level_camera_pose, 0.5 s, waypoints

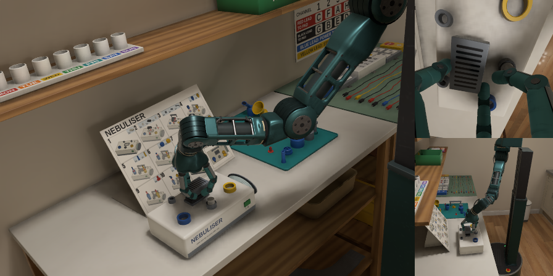R -124 705 1017, 0 100 4, 42 4 -91, 42, tips 0 -58 152, 19 11 148, -7 4 152. Base. Camera 827, -6 47 88, 99 13 0
R469676504500600504542504409042t500500500i500500500m500500500 B500500500

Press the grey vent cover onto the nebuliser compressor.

R469678504497600506541507409023t500520498i495497498m518490488
